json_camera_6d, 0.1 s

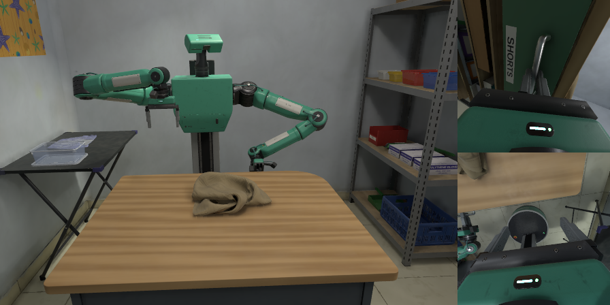R -284 -121 1361, 2 95 32, -100 4 -6, 110. L 153 152 1498, 4 67 -74, 0 -74 -67, 12. Base. Camera 1347, -2 -95 -32
{"right": {"position": [-0.284, -0.121, 1.361], "rotation": [0.065, 0.320, -0.945, -0.998, 0.037, -0.056], "gripper": 0.110}, "left": {"position": [0.153, 0.152, 1.498], "rotation": [0.999, -0.029, 0.034, 0.001, -0.743, -0.669], "gripper": 0.012}, "base": [0.000, 0.000, 0.000]}

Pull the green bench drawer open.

{"right": {"position": [-0.284, -0.121, 1.361], "rotation": [0.065, 0.319, -0.945, -0.998, 0.038, -0.056], "gripper": 0.110}, "left": {"position": [0.151, 0.143, 1.524], "rotation": [0.999, -0.028, 0.034, 0.002, -0.740, -0.672], "gripper": 0.000}, "base": [0.000, 0.000, 0.000]}
